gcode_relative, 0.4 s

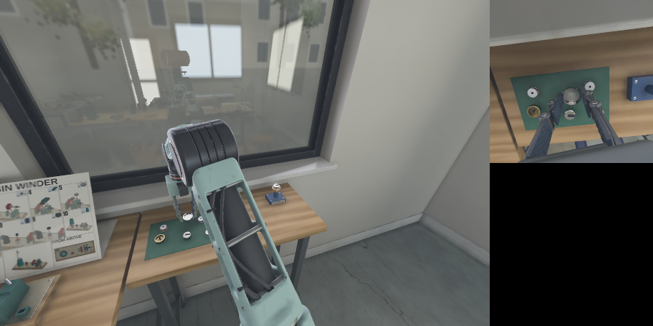R 596 79 60, -1 0 -100, 3 -100 0, 40. Base. Camera 3 97 592, 80 -37 -48, -42 -91 0

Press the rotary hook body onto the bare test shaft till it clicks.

G91 G1 X-14.6 Y-76.9 Z44.9 A0.2 B0.1 C-2.4 S30.0
